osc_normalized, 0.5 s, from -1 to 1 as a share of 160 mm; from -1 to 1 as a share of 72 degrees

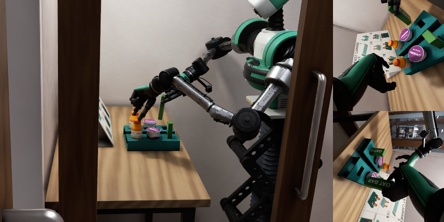R 432 -117 162, 75 -17 -64, 22 97 0, 16, tips 17 25 124, 15 68 125, 6 45 63, -10 43 56, -22 41 51. L 558 63 151, 45 11 -88, -24 97 0, 32, tips 15 -15 124, 15 -79 125, 7 -44 75, -10 -40 66, -21 -39 60. Base. Camera 702 1785 699, -14 -95 -29, -99 13 6

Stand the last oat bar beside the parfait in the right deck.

[-0.067, 0.126, -0.055, -0.014, -0.096, 0.189, 0.96, -0.008, -0.018, 0.002, -0.003, 0.015, 0.004, 0.000, 0.000, 0.000, 0.000, 0.000, 0.000, 0.000, 0.000, 0.000, 0.000, 0.000, 0.000, 0.000, 0.000, 0.000, 0.34, 0.000, 0.000, 0.000, 0.000, 0.000, 0.000, 0.000, 0.000, 0.000, 0.000, 0.000, 0.000, 0.000, 0.000, 0.000, 0.000, 0.000, 0.000]
